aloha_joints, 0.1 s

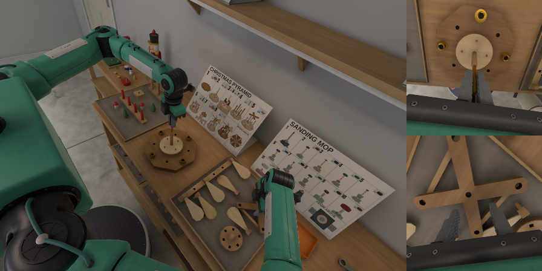R joints 84 61 -96 91 -93 79 -105, 609 -427 56, 1 0 -100, -70 -71 -1, 52. L joints 96 23 -90 105 96 -91 78, 517 22 194, -1 0 -100, -8 -100 0, 7. Torso joints 617. Base. Camera 181 -432 773, 52 42 -74, 74 -65 14
[1.670, 0.397, -1.564, 1.830, 1.679, -1.593, 1.355, 0.07, 1.474, 1.071, -1.667, 1.589, -1.626, 1.378, -1.835, 0.47, 0.617, 0.000, 0.000, 0.000]

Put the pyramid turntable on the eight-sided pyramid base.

[1.658, 0.396, -1.571, 1.829, 1.668, -1.587, 1.354, 0.00, 1.474, 1.072, -1.667, 1.589, -1.626, 1.378, -1.835, 0.47, 0.617, 0.000, 0.000, 0.000]
